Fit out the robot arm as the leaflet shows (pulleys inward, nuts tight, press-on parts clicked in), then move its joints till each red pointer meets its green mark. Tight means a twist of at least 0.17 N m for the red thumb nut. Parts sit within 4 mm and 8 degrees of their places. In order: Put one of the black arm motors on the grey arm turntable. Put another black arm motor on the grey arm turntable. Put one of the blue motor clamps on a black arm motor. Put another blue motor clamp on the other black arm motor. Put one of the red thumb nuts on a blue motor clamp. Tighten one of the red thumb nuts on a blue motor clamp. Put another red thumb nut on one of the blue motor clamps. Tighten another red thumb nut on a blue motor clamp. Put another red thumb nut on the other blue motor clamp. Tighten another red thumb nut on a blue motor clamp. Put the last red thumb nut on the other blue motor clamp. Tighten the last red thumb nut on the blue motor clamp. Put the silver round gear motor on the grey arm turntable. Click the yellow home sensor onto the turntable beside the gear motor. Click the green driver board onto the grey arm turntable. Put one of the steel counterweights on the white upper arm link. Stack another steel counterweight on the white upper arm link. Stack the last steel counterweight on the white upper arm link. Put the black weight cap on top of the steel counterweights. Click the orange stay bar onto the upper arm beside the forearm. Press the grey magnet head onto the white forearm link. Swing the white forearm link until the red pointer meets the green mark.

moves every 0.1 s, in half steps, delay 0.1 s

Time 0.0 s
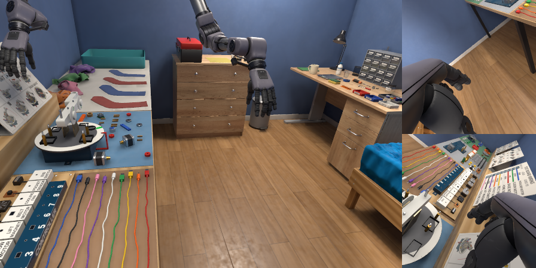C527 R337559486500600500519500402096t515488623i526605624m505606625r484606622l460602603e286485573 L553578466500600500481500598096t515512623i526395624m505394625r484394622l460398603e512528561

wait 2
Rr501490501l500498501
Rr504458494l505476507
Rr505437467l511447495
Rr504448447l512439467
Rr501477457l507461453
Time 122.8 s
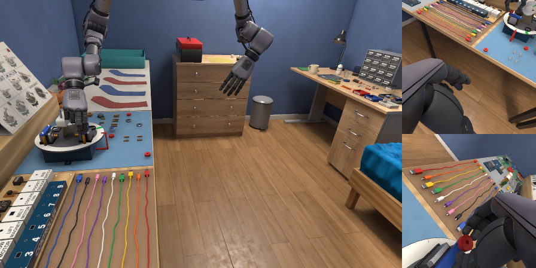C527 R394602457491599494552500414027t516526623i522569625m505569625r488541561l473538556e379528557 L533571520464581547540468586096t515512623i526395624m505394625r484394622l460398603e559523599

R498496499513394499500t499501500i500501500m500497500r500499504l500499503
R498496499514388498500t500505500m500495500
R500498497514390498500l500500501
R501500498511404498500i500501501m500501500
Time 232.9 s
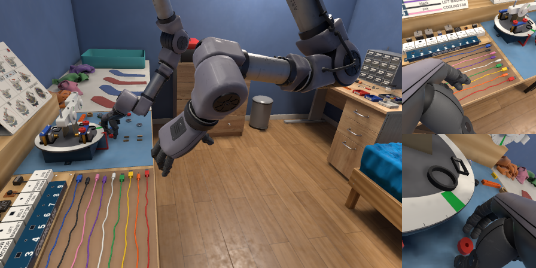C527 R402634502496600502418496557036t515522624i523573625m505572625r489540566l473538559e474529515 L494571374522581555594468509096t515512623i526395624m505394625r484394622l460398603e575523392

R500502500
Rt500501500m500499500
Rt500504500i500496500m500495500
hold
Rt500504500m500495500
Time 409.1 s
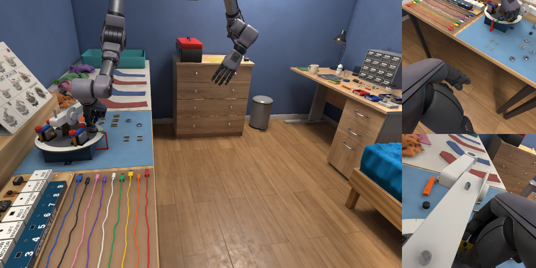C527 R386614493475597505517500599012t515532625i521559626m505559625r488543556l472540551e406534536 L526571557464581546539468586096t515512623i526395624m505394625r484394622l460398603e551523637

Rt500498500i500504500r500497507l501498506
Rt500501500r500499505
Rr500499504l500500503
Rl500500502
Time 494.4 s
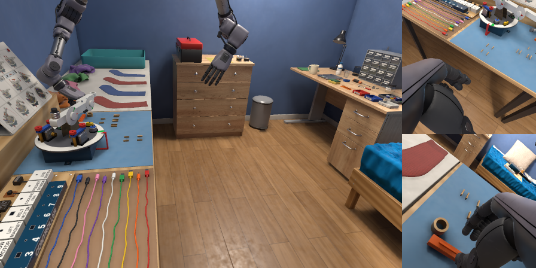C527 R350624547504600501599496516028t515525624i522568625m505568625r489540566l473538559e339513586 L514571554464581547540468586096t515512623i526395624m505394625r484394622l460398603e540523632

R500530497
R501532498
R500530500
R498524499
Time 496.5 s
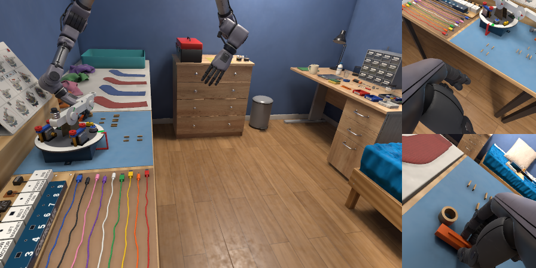C527 R350634547504600501599496516011t515533624i522560625m505560625r489540564l473538557e347522581 L514571554464581547540468586096t515512623i526395624m505394625r484394622l460398603e540523633

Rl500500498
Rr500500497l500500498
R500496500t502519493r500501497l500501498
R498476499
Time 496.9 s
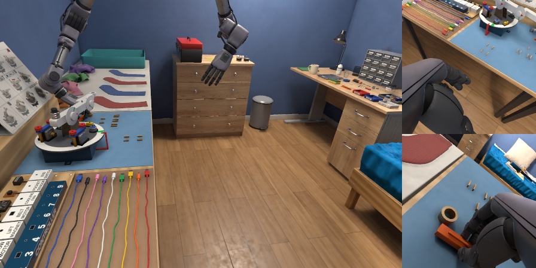C527 R350634547504600501599496516011t515533624i522559625m505559625r489540561l473538555e347522581 L514571554464581547540468586096t515512623i526395624m505394625r484394622l460398603e540523633

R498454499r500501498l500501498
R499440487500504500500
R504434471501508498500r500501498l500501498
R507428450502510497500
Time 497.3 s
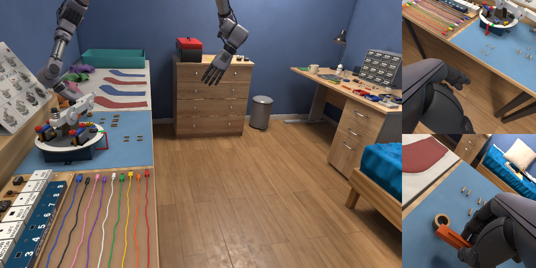C527 R350625545503600501599497514011t515534624i522559625m505559625r488541557l473539552e340514585 L514571554464581547540468586096t515512623i526395624m505394625r484394622l460398603e540523632

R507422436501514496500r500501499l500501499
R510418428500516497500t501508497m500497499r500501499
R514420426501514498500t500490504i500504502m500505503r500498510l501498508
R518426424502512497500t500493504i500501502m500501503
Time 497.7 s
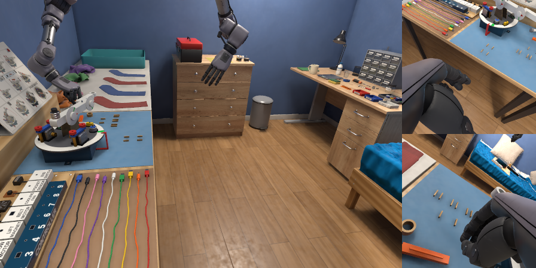C527 R351610534505600501600495506000t515545620i521554623m505552622r488542556l472540551e328501581 L514571554464581547540468586096t515512623i526395624m505394625r484394622l460398603e540523633

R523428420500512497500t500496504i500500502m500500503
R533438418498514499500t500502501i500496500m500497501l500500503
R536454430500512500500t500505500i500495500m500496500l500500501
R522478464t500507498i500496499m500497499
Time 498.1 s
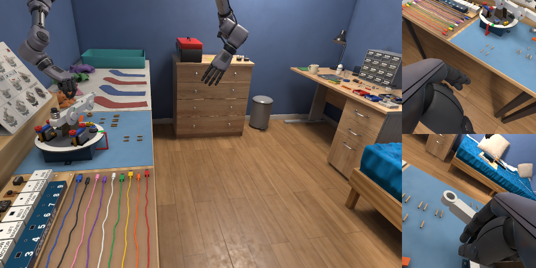C527 R357592515505600502600495495000t515539625i521554626m505553625r489540566l473538559e322490571 L513571554464581547540468586096t515512623i526395624m505394625r484394622l460398603e540523633

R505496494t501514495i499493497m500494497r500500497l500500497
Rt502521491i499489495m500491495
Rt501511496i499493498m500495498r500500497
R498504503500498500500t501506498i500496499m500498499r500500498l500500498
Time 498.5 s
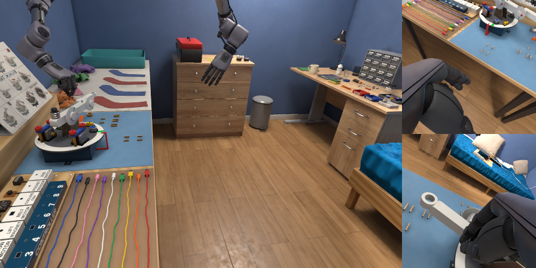C527 R360589511506600502600495492000t515544624i521552625m505550624r489540564l473538557e322491569 L514571554464581547540468586096t515512623i526395624m505394625r484394622l460398603e540523633

R486518519500492500500t501499499i500501499m500504500r500500499l500501500
R474536536500484500500t500488500i501511501m500513501r500500502l500500502
R468560554500476500500t500482501i501514501m500517501r500500504l500500504
R472574566499470502500t500484501i501514500m500515501l500499503
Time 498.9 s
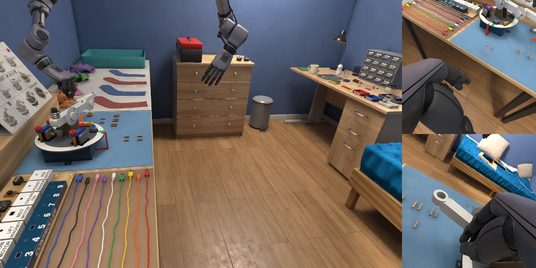C527 R358592513506600502600495497000t515542623i521553625m505552624r489540562l473538556e323494571 L514571553464581547540468586096t515512623i526395624m505394625r484394622l460398603e540523632

R482582579499470502500m500508500
R489580579499474502500
R491578577498478503500i500501500
R490574572498484503500
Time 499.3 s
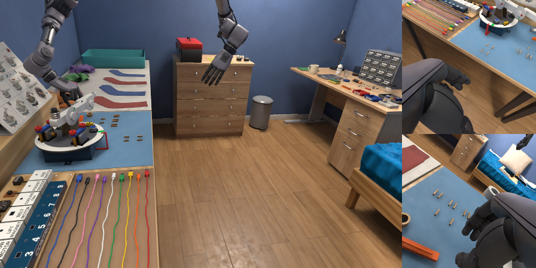C527 R352611531505600502598495520028t515526624i522568625m505568625r489540566l473537560e333508579 L514571554464581547540468586096t515512623i526395624m505394625r484394622l460398603e540523632

R489558552499490502500
R492540534
R495518516
hold
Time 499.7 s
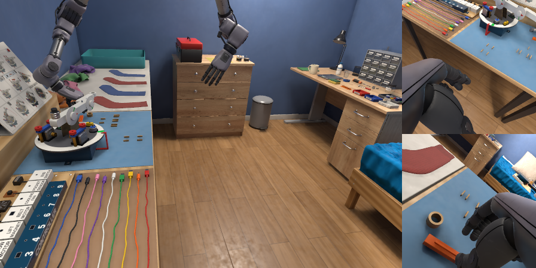C527 R350624543504600501596496529028t515525624i522568625m505569625r489540566l473537560e341516582 L514571554464581547540468586096t515512623i526395624m505394625r484394622l460398603e540523632

R498500499500498500500
hold
hold
R500516500
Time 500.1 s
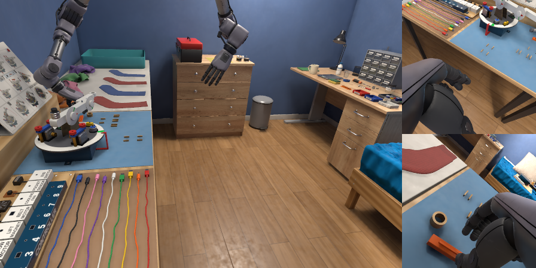C527 R350624543504600501595496529028t515525624i522568625m505569625r489540566l473537560e342517582 L514571554464581547540468586096t515512623i526395624m505394625r484394622l460398603e540523632

R498532499500500503500
R501536498
R500534500
R500526500
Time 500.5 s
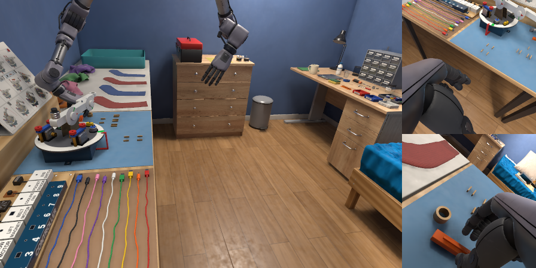C527 R350630543503600501596496529028t515525624i522568625m505569625r489540566l473537560e346521579 L514571554464581547540468586096t515512623i526395624m505394625r484394622l460398603e540523632

R500520500
hold
R500502500
hold
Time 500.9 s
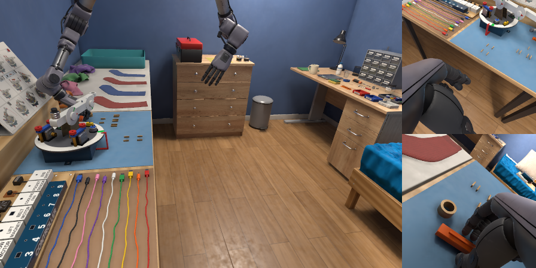C527 R350634543503600501596497529028t515525624i522568625m505569625r489540566l473537560e350524576 L514571554464581547540468586096t515512623i526395624m505394625r484394622l460398603e540523632

Rt500502500i500498500m500498500
Rt500505500i499495500m500495500
Ri499495500
Rt500505500i499494500m500495500
Rt500505500i499494500m500495500
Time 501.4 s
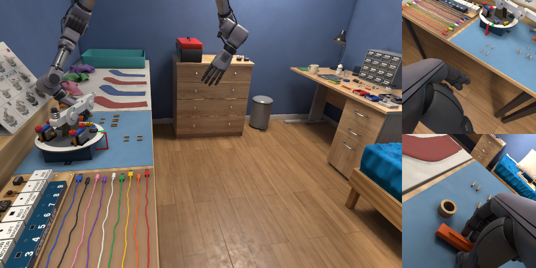C527 R350634543503600501596497529022t515528624i522564626m505565625r489540566l473537560e350524576 L514571554464581547540468586096t515512623i526395624m505394625r484394622l460398603e540523633

Ri499494500m500495500
Rt500505500i499494500m500495500
Rt500501500i500499500m500495500
Rt500505499i500496499m500498499
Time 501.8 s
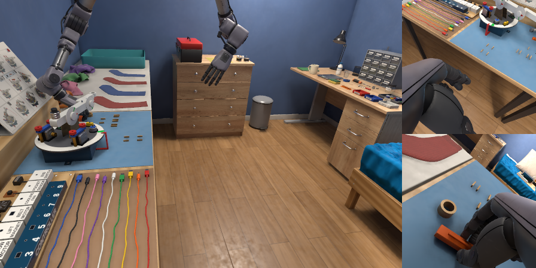C527 R350634543503600501596497529014t515530625i521559626m505559626r489540566l473537560e350524576 L514571554464581547540468586096t515512623i526395624m505394625r484394622l460398603e540523633

Rt501513496i499493497m500496497r500500498l500500498
Rt502521493i499490496m500493496r500500497
Rt502522492i499489496m500492496l500500497
Rm500491496r500500497
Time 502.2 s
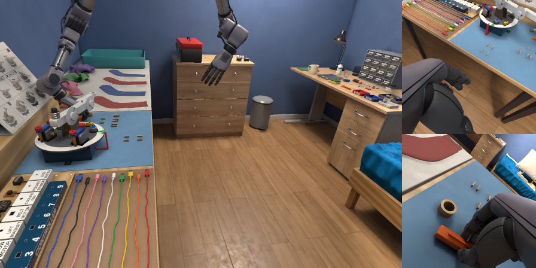C527 R350634543503600501596497529011t515532624i521558626m505558625r489540564l473537558e350524576 L514571554464581547540468586096t515512623i526395624m505394625r484394622l460398603e540523633

Ri499488496r500500497l500500498
Rl500500498
Rr500500497l500500498
hold
R500496500t503520493r500501497l500501498
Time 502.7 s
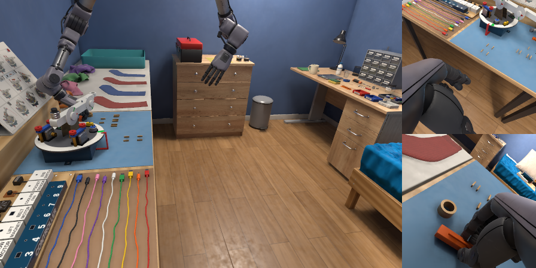C527 R350634543503600501596497529011t515533624i521558626m505559625r489540560l473537555e350524576 L514571554464581547540468586096t515512623i526395624m505394625r484394622l460398603e540523633

R500478500
R498456499500502500500
R497438490r500501498l500501498
R500430480498502499500
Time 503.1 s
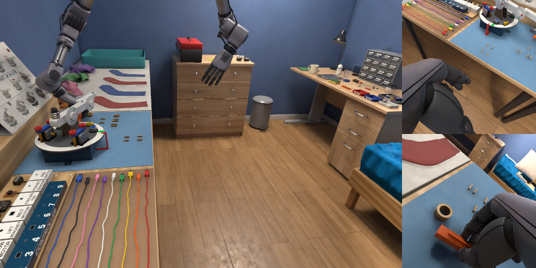C527 R350629543503600501596497529011t515533624i521558626m505558625r488541557l473538553e345520580 L514571554464581547540468586096t515512623i526395624m505394625r484394622l460398603e540523632

R504418464497506498500
R507412453497508498500
R515410442497510498500r500501500l500501499
R523416438497514498500
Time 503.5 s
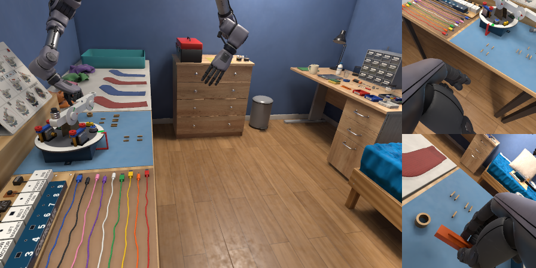C527 R351612536503600499597497525011t515533624i521558626m505558625r488542556l472539551e332506582 L514571554464581547540468586096t515512623i526395624m505394625r484394622l460398603e540523633

R532422432497518498500
R537430426498522499500
R540442418501526498500
R542452409501530498500
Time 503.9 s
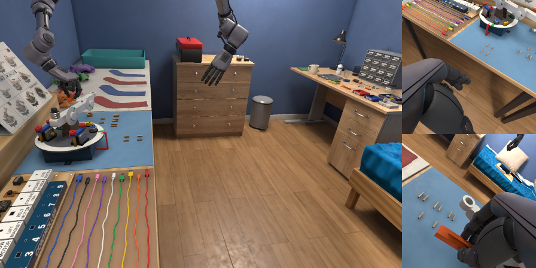C527 R357594521503600497599497513011t515533624i521558626m505558625r488543556l472540551e322491573 L514571554464581547540468586096t515512623i526395624m505394625r484394622l460398603e540523633

R544464406501528498500
R547474408503524500500
R554484413506520499500
R554494423506514499500
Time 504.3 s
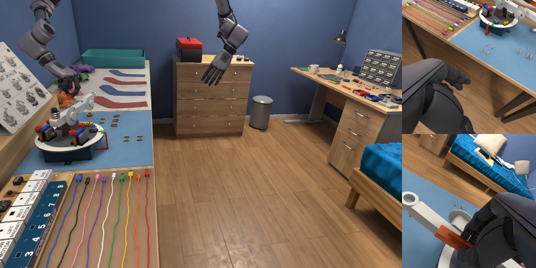C527 R367586501503600499600497492011t515533624i521558626m505558625r488543556l472540551e326498569 L514571554464581547540468586096t515512623i526395624m505394625r484394622l460398603e540523633

R542508446503508500500
R524516470500504500500
R510514490
R502504497499502502500
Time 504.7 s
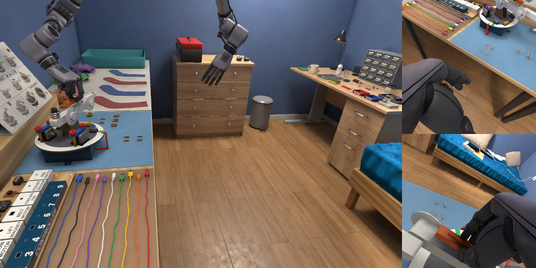C527 R376587489504600502599496485011t515533624i521558626m505558625r488543556l472540551e339516565 L514571554464581547540468586096t515512623i526395624m505394625r484394622l460398603e539523632

hold
hold
hold
hold
R499502502500500497500
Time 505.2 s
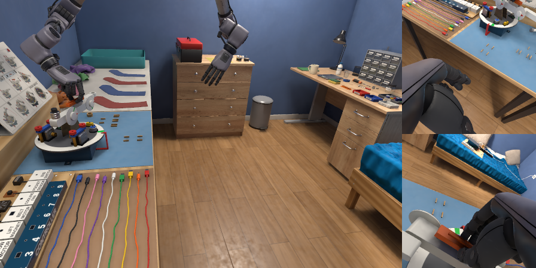C527 R377587488503600502599497484011t515533624i521558626m505558625r488543556l472540551e340516565 L514571554464581547540468586096t515512623i526395624m505394625r484394622l460398603e540523632

R499502502499500494500
R499502502
hold
R502504501501500498500
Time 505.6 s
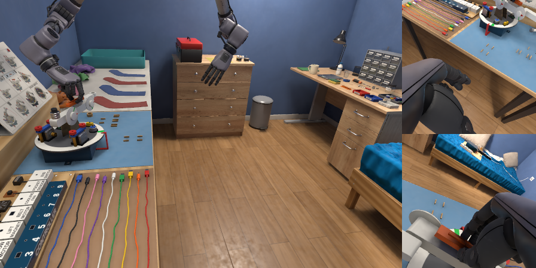C527 R376587489506600501599494484011t515533624i521558626m505558625r488543556l472540551e339516565 L514571554464581547540468586096t515512623i526395624m505394625r484394622l460398603e540523633

R500508500
R500510500
R500508500
R500506500
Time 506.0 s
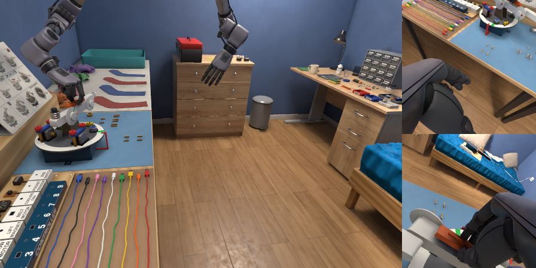C527 R377589489507600502599494484011t515533624i521558626m505558625r488543556l472540551e340517565 L514571554464581547540468586096t515512623i526395624m505394625r484394622l460398603e540523633

R500504500
hold
hold
Rt502515495i499490496m500493497
Rt501505499i500497499m500498499
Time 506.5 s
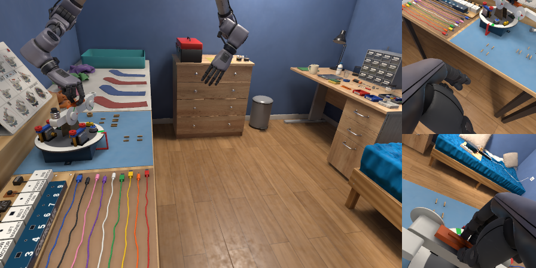C527 R377590489507600502599494484011t515533624i521558626m505558625r488543556l472540551e341518565 L514571554464581547540468586096t515512623i526395624m505394625r484394622l460398603e540523633

Rt500499500i500501500m500501500
hold
Ri500501500m500501500
R500502500t500499500i500501500m500501500
Rt500497500i500503500m500503500
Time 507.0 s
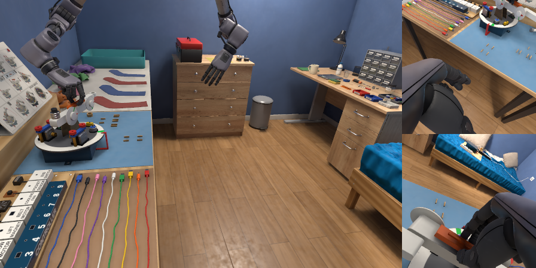C527 R377590489507600502599494484015t515530625i522560626m505560625r488543556l472540551e341518565 L514571554464581547540468586096t515512623i526395624m505394625r484394622l460398603e540523633

R500500500t500494500i501507500m500506500r500499503l500499502
Rt500495500i501507499m500505500r500499505l500499504
Rt500499500i500504499r500499505l500499505
Rr500499506l500499505
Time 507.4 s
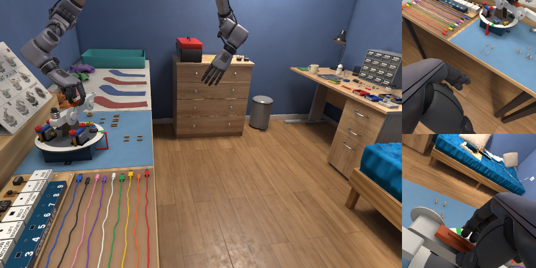C527 R377590489507600502598494484023t515527625i522564626m505564625r488542557l472539552e341518565 L514571554464581547540468586096t515512623i526395624m505394625r484394622l460398603e540523633

Rr500499505l500499504
Rt500501500r500499504l500499503
Rl500499502
hold
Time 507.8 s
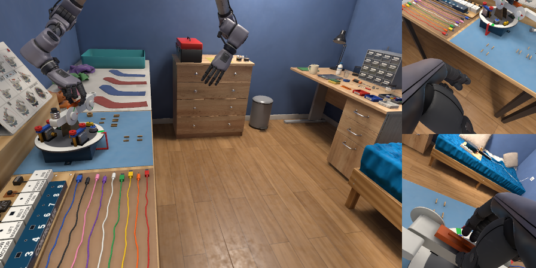C527 R377590489507600502598494484025t515527625i522567625m505566625r489540565l473538558e341518565 L514571554464581547540468586096t515512623i526395624m505394625r484394622l460398603e540523633

Rl500500501
hold
R500498500t500502500i500499500m500498500
R500488500t500506500i500496500m500495500
R500480500m500495500
R496480499t500505500i500496500m500495500
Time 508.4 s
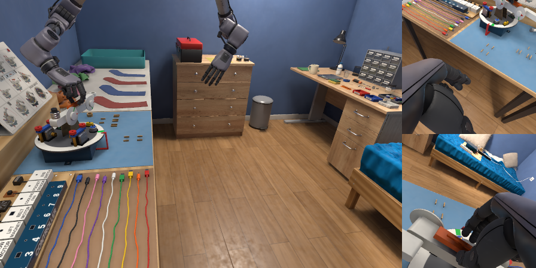C527 R377588489507600502598494484018t515530625i522565625m505563625r489540566l473538560e340517565 L514571554464581547540468586096t515512623i526395624m505394625r484394622l460398603e540523633

R494486501t500505500i500496500m500495500
Rt500505500i500496500m500495500
R500498500t500505500i500495500m500495500
Rt500505500i500495500m500495500
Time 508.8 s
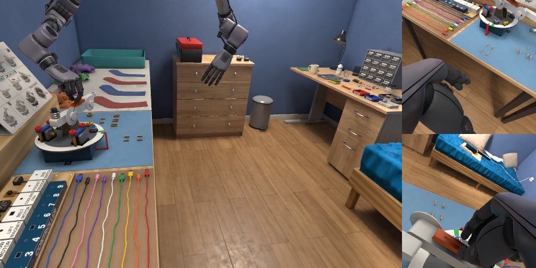C527 R376586489506600502599494484007t515536625i522560625m505557625r489540566l473538560e337514565 L514571554464581547540468586096t515512623i526395624m505394625r484394622l460398603e540523632

Rt500505500i500495500m500495500
Rt500505500i500495500m500496500
Ri500495500
R500504500t501506498i500498499m500497499
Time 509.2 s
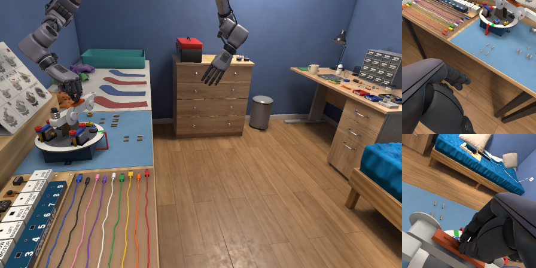C527 R376586489507600502599494484000t515542625i521554626m505552626r489540566l473538560e337514565 L514571554464581547540468586096t515512623i526395624m505394625r484394622l460398603e540523633

R499508502t502518492i499492496m500491495r500500498l500500498
R499510502t502521492i499491496m500490495r500500497
R498512503t501512496i499494498m500494497l500500497
Rt501503499i500498499m500499500r500500497
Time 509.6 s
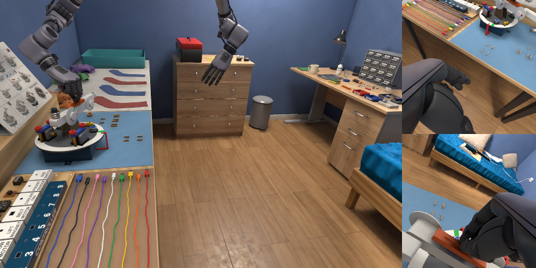C527 R376586489507600501598493484000t515545624i521554625m505550624r489540564l473538558e338515565 L514571554464581547540468586096t515512623i526395624m505394625r484394622l460398603e540523633

Rt501508497i500494498m500497499r500500497l500500498
Rt503523489i499487495m500490495l500500498
Rt505535480i498480491m500484491r500501497l500500498
R496510505t506536479l500500498
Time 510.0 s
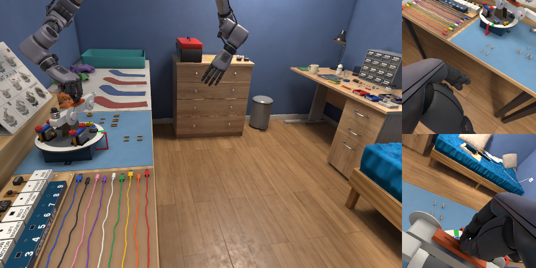C527 R376587489507600501598493484000t515545624i521554625m505549624r489540560l473538556e338515565 L514571553464581547540468586096t515512623i526395624m505394625r484394622l460398603e540523632

R497514508m500484491r500501497l500501498
R499518509m500485491r500501498l500501498
R496524512t505532481i499482491m500486492r500501498l500501498
R497528515t505530483i499483492m500487493
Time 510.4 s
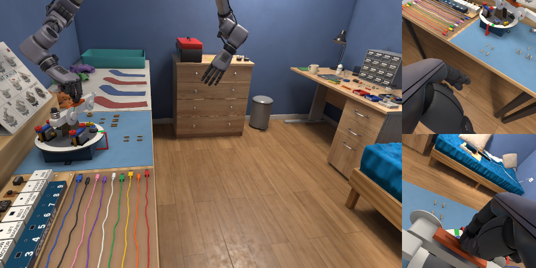C527 R376587489507600501599493484000t515547623i521553625m505548623r488542557l473538553e338515565 L513571553464581547540468586096t515512623i526395624m505394625r484394622l460398603e540523632

R497532518t504525487i499485493m500490495l500501499
R496536519t503519491i499488495m500492497r500500501l500501500
R498530516t502514494i499491496m500494498r500500502l500500501
R499520512t501508497i499493498m500496500r500499503l500500502
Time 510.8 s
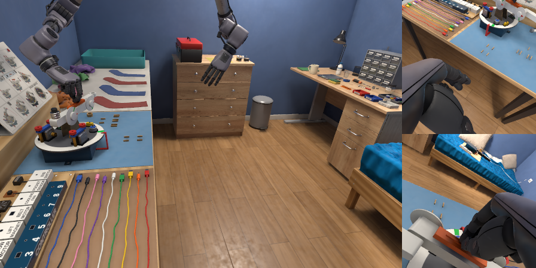C527 R376587489507600499599493484000t515547623i521554626m505548623r488542557l472540552e338515566 L513571553464581547540468586096t515512623i526395624m505394625r484394622l460398603e539523632

R498512506t501503499i500495499m500499501r500499503l500499503
R499506502
R499506502t501505498i500494497m500499500r500499503l500499502
Rt501508497
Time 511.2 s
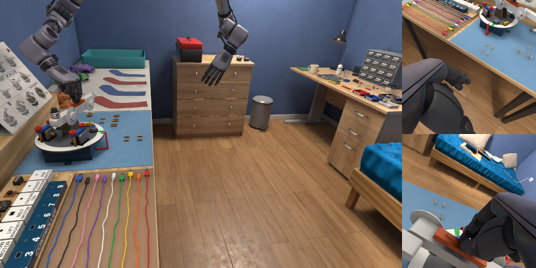C527 R376587489507600501599494484000t515545624i521555626m505548623r488541560l473539554e338515565 L514571553464581547540468586096t515512623i526395624m505394625r484394622l460398603e540523632

Rt500506498i500495498l500500501
Rt500507497
R499504502
R499494502t500501499i500499499m500503501r500500501l500500501
R500482500t500491501i501507500m500512502r500500503l500499503
R501476498t500483501i501512501m500514501r500499504l500499503
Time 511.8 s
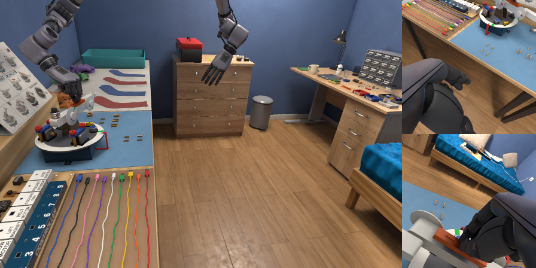C527 R376587489507600501598494484000t515545624i521554626m505549624r489541562l473538556e338514565 L514571554464581547540468586096t515512623i526395624m505394625r484394622l460398603e540523632

R501478498i501511500m500515501l500499503
hold
R500498500
hold
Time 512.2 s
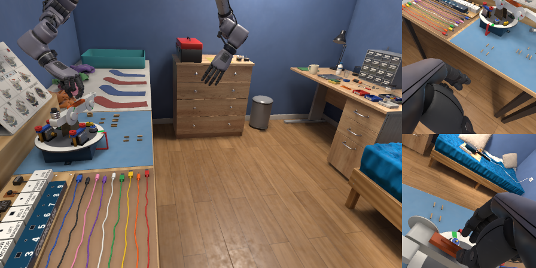C527 R376583489506600502599494484020t515530625i522565626m505564625r489540566l473537559e335511565 L514571554464581547540468586096t515512623i526395624m505394625r484394622l460398603e540523632

Rt500499500
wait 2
Rt500498500i500502500m500499500
Rt499490502i501511503m500493496
Rt499477502i502524503m500481478
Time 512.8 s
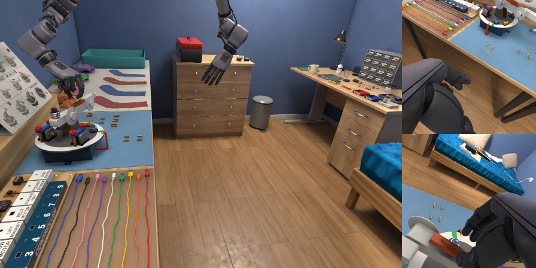C527 R376583489507600502598494484025t515527625i522568625m505566625r489540566l473537560e335511565 L514571554464581547540468586096t515512623i526395624m505394625r484394622l460398603e540523632

Rt500468499i503532499m500479461
Rt501470497i503526496m500485460
Rm500496472
Rt500491498
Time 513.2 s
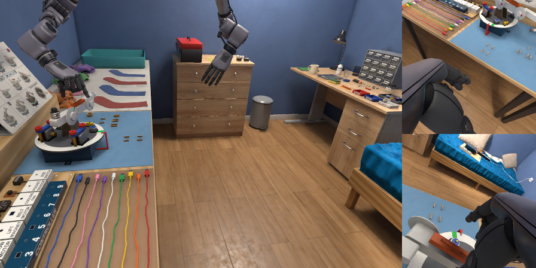C527 R376583489507600502598494484064t515493624i525600626m505543583r489540566l473537560e335511565 L514571554464581547540468586096t515512623i526395624m505394625r484394622l460398603e540523632

hold
Rm500500498
R491500509t500503501i500497501
R472498524t500506501i499493500
